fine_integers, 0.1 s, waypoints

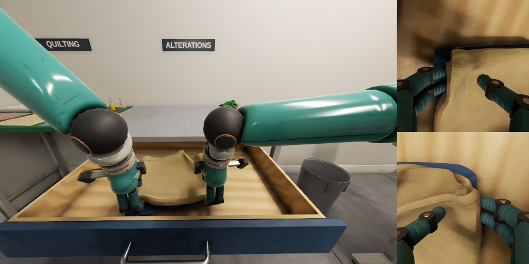R 490 -27 702, 35 7 -93, -91 -19 -36, 45, tips 0 -32 145, 12 30 147, -12 30 146. L 470 170 704, 35 8 -93, 91 20 36, 38, tips 0 28 145, 12 -27 146, -12 -27 147. Base. Head 0 23. Camera 195 0 1003, 92 0 -39, 0 -100 0
49020,-2716,70216,-22046,17847,-3359,4529,0,-3201,14543,1152,3037,14652,-1151,3038,14647,46960,16995,70385,18106,22454,4189,3791,0,2783,14547,1152,-2704,14636,-1152,-2731,14684,0,0,0,-2,4002

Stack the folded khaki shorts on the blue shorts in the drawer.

48191,-2967,73080,-22034,17762,-3410,4518,0,-3241,14548,1151,3075,14655,-1151,3079,14652,46453,16895,73159,18056,22396,4259,3961,0,2883,14547,1152,-2764,14638,-1151,-2779,14684,41,-1,-3,-22,4002
